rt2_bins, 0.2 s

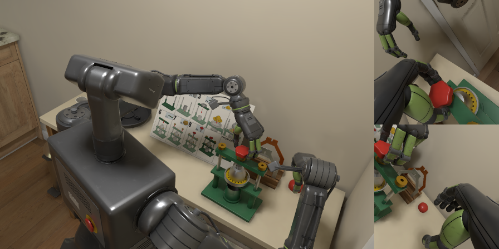R 498 -251 275, 21 5 -98, 80 56 20, 62, tips 15 8 124, 21 85 125, 4 85 125, -13 86 122, -28 88 109. L 486 -58 259, 0 0 -100, 12 99 0, 50, tips 16 -14 124, 24 -79 126, 6 -79 125, -10 -42 56, -22 -42 51. Base. Camera -222 -473 977, 56 55 -62, 73 -68 7

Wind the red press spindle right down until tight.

0 128 128 128 128 128 128 90 128 128 128 128 128 128 128 128 128 128 128 128 128 128 128 128 128 127 130 127 190 92 128 131 128 128 125 128 128 125 128 128 129 130 128 129 130 128 128 128
